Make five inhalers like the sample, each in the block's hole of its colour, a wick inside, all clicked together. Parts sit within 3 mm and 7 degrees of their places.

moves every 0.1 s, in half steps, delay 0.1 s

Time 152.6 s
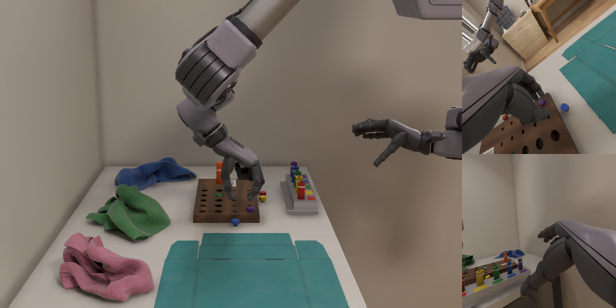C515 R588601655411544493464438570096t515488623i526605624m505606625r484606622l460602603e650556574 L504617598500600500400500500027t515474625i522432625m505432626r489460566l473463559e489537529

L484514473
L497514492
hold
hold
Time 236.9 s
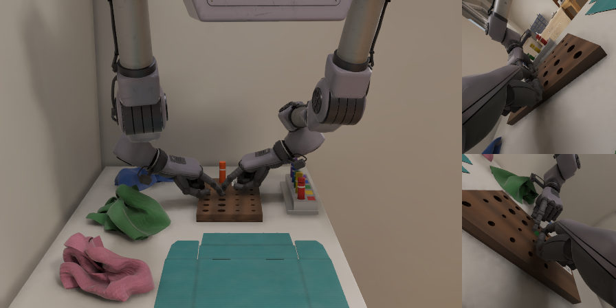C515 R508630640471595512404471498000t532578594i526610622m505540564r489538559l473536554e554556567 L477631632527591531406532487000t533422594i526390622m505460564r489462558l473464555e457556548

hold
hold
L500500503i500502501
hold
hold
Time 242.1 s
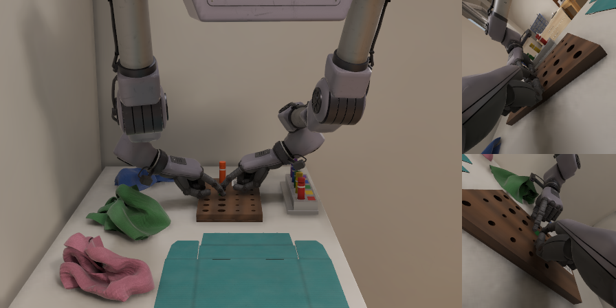C515 R508631640471595512404471498000t532578594i527611621m505540564r489538559l473536554e554556567 L478631632527591531406532487000t533422594i527388620m505460564r489462558l473464555e457556548

Li500504501
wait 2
Ri500497501
hold
Li500504502
hold
Ri500497502 Li500505502
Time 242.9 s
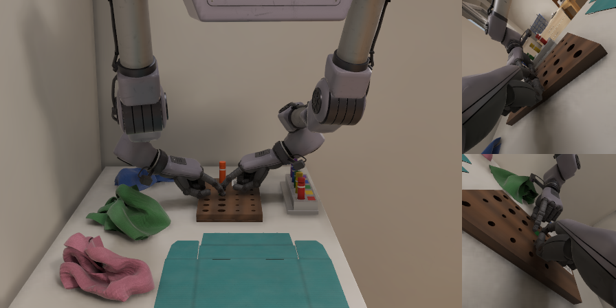C515 R508631640471595512404471498000t532578594i527611621m505540564r489538559l473536554e554556567 L478631632527591531406532487000t533422594i527388620m505460564r489462558l473464555e457556549

R501500494 L500498503i499506503
L501498504
Ri500498501 Li499506503
R500502497i500499500 L501498504
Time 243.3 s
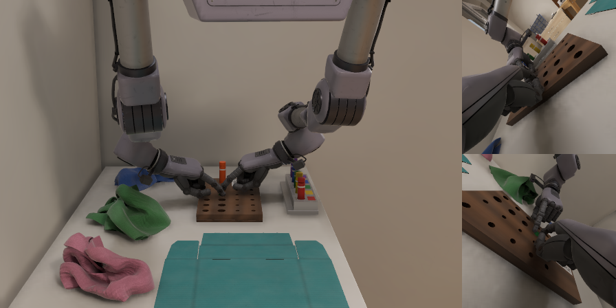C515 R507630640471595512404471498000t532578594i526610622m505540564r489538559l473536554e554556567 L478631632527591531406532487000t533422594i527389621m505460564r489462558l473464555e457556549

hold
hold
Ri500498500 Li499505501
hold
Ri500498501
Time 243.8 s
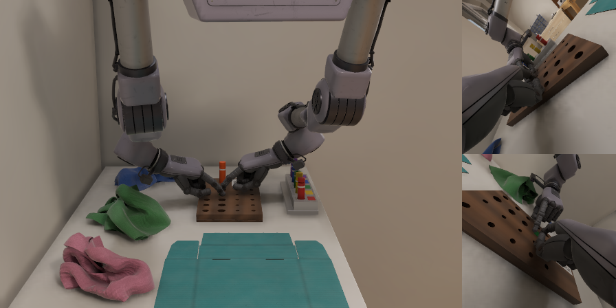C515 R507630640471595512404471498000t532578594i526610621m505540564r489538559l473536554e554556567 L478631632527591531406532487000t533422594i526390622m505460564r489462558l473464555e457556548

Ri500498501
hold
R502500496 L498500501
L498498501
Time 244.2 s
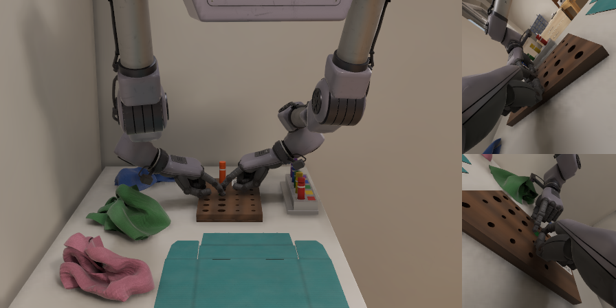C515 R507630640471595512404471498000t532578594i526610621m505540564r489538559l473536554e554556567 L478631632527591531406532487000t533422594i526390621m505460564r489462558l473464555e457556548

hold
R502500499
hold
Li500503501
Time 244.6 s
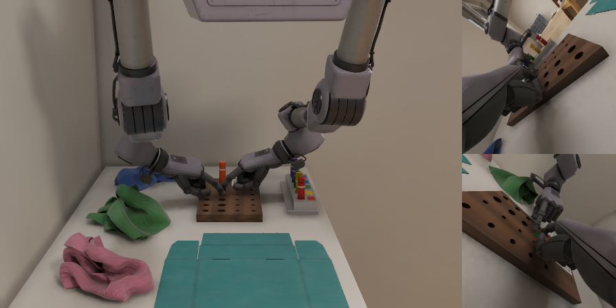C515 R508630640471595512404471498000t532578594i526610621m505540564r489538559l473536554e554556566 L478630632527591531406532487000t533422594i526391621m505460564r489462558l473464555e457556548

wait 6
Li500502501
hold
hold
hold
hold
hold
R500502503 L499500498
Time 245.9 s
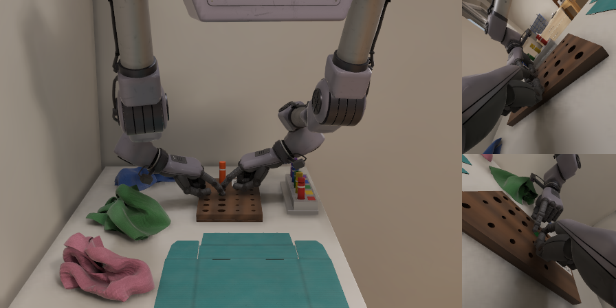C515 R508630640471595512404471498000t532578594i526610621m505540564r489538559l473536554e554556566 L478630632527591531406532487000t533422594i526390621m505460564r489462558l473464555e457556548

R500502507i500499500 L498500494
L498502494
R501502502 L499504496
L500504500i500501500
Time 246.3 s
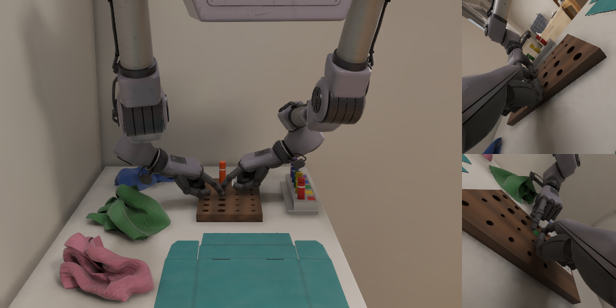C515 R508630641471595511404471497000t532578594i526610621m505540564r489538559l473536554e554556568 L478630631526591531406532486000t533422594i526391622m505460564r489462558l473464555e457557547

R502502499
R500502497 L500502503i500501500
hold
hold
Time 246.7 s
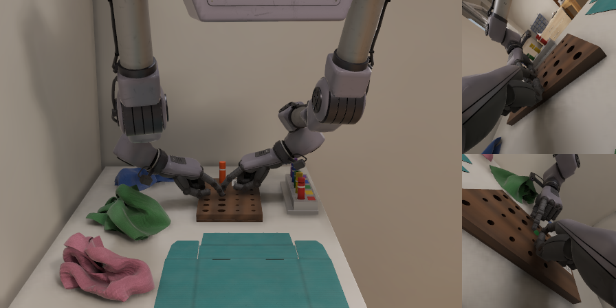C515 R508631640471595511404471497000t532578594i526610621m505540564r489538559l473536554e554556568 L477631631527591531406532486000t533422594i526390621m505460564r489462558l473464555e457557547

Li500501501
hold
Ri500498501
hold
Ri500499501
